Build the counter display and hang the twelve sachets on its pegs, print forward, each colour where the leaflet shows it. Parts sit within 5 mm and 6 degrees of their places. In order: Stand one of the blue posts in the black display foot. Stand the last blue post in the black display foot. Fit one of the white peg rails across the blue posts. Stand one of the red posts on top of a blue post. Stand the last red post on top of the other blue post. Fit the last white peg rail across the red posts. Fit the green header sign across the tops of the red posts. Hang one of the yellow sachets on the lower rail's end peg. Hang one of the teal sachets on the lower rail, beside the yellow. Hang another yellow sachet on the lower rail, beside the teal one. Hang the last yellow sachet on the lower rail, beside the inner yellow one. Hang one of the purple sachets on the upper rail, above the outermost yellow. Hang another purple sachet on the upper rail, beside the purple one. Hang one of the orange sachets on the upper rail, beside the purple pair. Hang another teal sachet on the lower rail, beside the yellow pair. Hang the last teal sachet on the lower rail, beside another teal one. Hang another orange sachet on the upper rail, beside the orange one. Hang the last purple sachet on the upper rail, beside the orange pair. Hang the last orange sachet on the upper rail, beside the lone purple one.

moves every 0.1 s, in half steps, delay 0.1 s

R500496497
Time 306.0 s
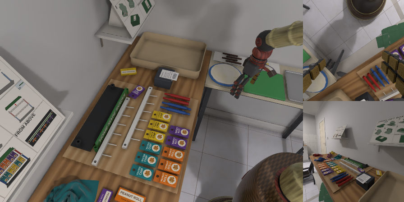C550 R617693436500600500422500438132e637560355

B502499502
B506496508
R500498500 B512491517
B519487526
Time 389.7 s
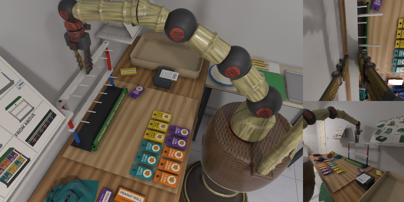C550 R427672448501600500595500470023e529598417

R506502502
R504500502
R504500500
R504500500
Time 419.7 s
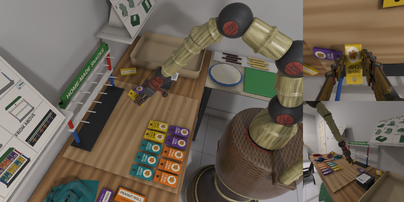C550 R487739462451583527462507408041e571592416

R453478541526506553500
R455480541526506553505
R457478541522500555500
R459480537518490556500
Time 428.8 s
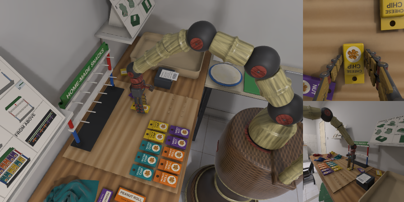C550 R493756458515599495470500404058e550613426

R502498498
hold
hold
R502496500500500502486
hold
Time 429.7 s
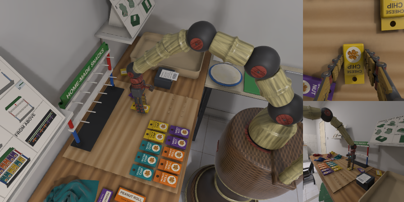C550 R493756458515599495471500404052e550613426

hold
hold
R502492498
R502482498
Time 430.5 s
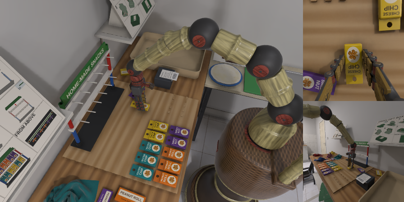C550 R493750459513599496470500405045e553609425

R484468516513504534500
R477474523519506541500
R475474525525506547500
R473474525528506551500
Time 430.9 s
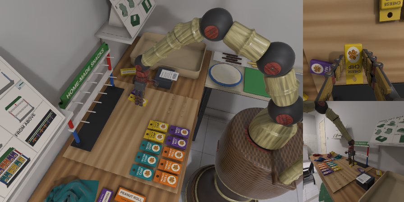C550 R490743462491600505467502406045e561598422

R473476525528506551500
R473478523528504551500
R471478523528504551500
R471480525528504551500
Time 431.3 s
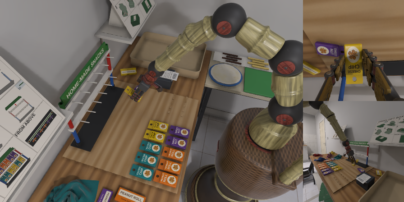C550 R483738467455586526461507408045e569594419

R469480527528504553500
R469482525526504553500
R469482525522498553500
R471482523518490554500
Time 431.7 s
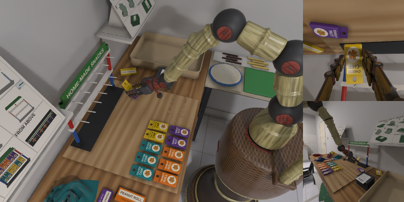C550 R477735472433563539456509410045e569599419

R473486519516484552500
R472488517513482548500
R466494515509482540500
R460500515505484530500
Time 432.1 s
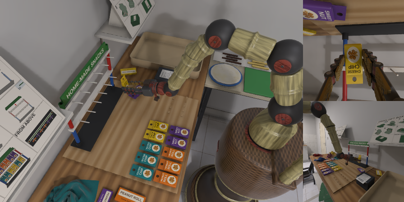C550 R470732477411529537463503407045e566617429

R460506513503488520500
R470506509502492512500
R484504504500496506500
R494500500
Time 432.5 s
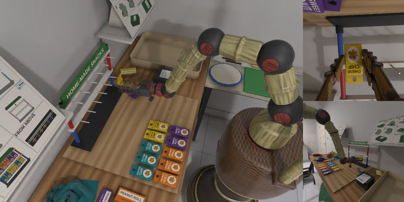C550 R463733479406517530469500405045e563625433

hold
hold
hold
hold
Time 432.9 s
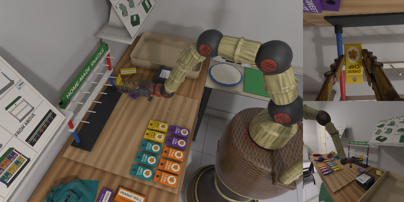C550 R463734479406517530470500405045e563626433

R500496498
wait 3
R496496500500500502500
R486498502
R474502507502500502500
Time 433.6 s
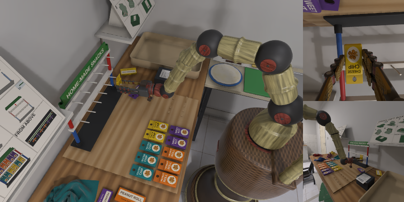C550 R461734480406516530470500405045e562627434

R466502509502500502500
R466504509
R472502509
R482502505
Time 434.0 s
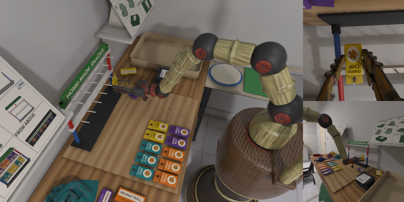C550 R454736482406515530470500405045e559631434

R490500502
hold
hold
hold
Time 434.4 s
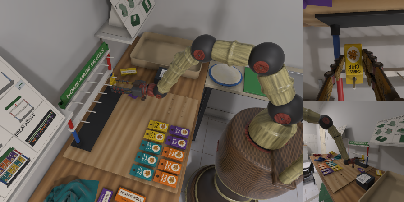C550 R453736482406515530470500405045e559632434

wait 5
R502494498500500500514
hold
hold
hold
hold
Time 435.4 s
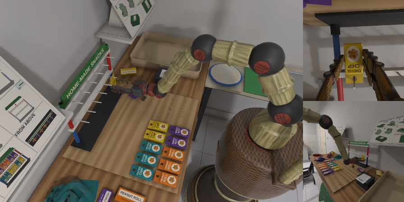C550 R453736482406515530470500405055e559632434

hold
R502500498500498498500
R504506498498498494500
R508516498496500488500
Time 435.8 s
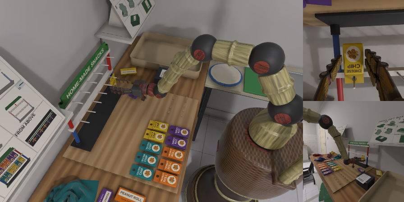C550 R453736482406516529470500404059e559632434

R510526496493500478500
R518530491491500474500
R528522489491500474500
R538506489493506472500
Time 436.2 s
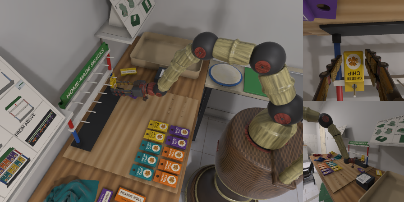C550 R455742481409531528470500404059e560627434

R546486487497514468500
R547476475499520468500
R547476459499522468500
R540482435491516468500
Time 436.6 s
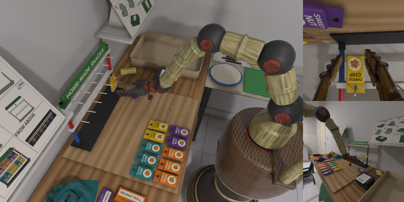C550 R464741478420549535462505408059e563613425

R535488405483508472500
R534494379477500475500
R536496363473496473500
R534494357471496471500
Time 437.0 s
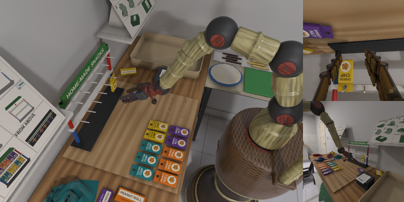C550 R472739459433567532459502409059e566600413

R536496355471496471500
R536498355475494469500
R536498357477494469500
R536500355479494467500
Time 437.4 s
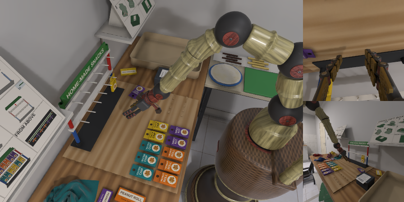C550 R479739430448583517461495408059e568591401

R536502355481494465500
R534504353483492464500
R534504351487492464500
R538506351489492464500
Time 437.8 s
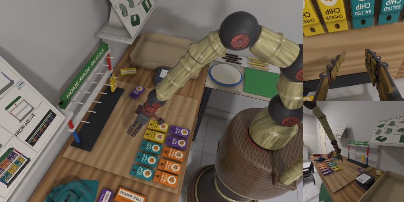C550 R486740403468595505463493407059e566587389

R538506355491492462500
R536506365493492464500
R530506377493492468500
R529506395493492472500
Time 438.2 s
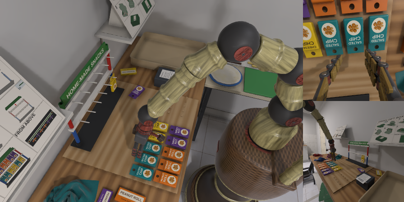C550 R493742375492600501466498406059e561589376

R522504415493494476500
R516500437493496482500
R511500460496498488500
R507498480498498494500
